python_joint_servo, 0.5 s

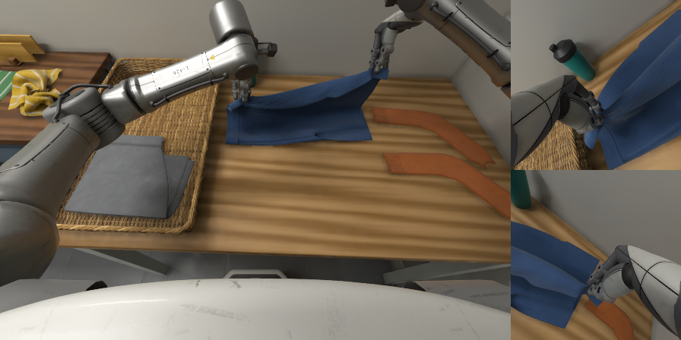R joints 59 58 -41 94 66 -91 41, 706 -345 966, -29 0 -96, 96 -1 -29, 0, tips 17 40 135, 26 54 136, 10 56 136, -11 52 132. L joints 63 29 -55 102 46 -97 72, 664 32 895, -22 0 -98, -98 0 22, 0, tips 17 -42 134, 26 -58 136, 6 -58 136, -11 -51 131. Torso joints 662. Base. Head 0 58. Camera 126 -1 1345, 52 0 -85, 0 -100 0
right.servo_j([1.021, 1.012, -0.711, 1.644, 1.156, -1.584, 0.712])
right.gripper.move(0.000)
right.move_thumb(0.017, 0.040, 0.135)
right.move_index(0.026, 0.054, 0.136)
right.move_middle(0.010, 0.056, 0.136)
right.move_ring(-0.011, 0.052, 0.132)
left.servo_j([1.092, 0.511, -0.962, 1.772, 0.811, -1.693, 1.252])
left.gripper.move(0.000)
left.move_thumb(0.017, -0.042, 0.134)
left.move_index(0.026, -0.058, 0.136)
left.move_middle(0.006, -0.058, 0.136)
left.move_ring(-0.011, -0.051, 0.131)
torso.move(0.662)
base.move(0.000, 0.000, 0.000)
head.move(0.002, 1.014)

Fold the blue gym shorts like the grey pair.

right.servo_j([0.971, 1.160, -0.620, 1.913, 1.251, -1.649, 0.840])
right.move_thumb(0.023, 0.084, 0.111)
right.move_index(0.018, 0.029, 0.123)
right.move_middle(0.006, 0.043, 0.129)
left.servo_j([1.071, 0.543, -0.949, 1.957, 0.772, -1.784, 1.345])
left.move_thumb(0.022, -0.081, 0.112)
left.move_index(0.019, -0.033, 0.123)
left.move_middle(0.005, -0.043, 0.128)
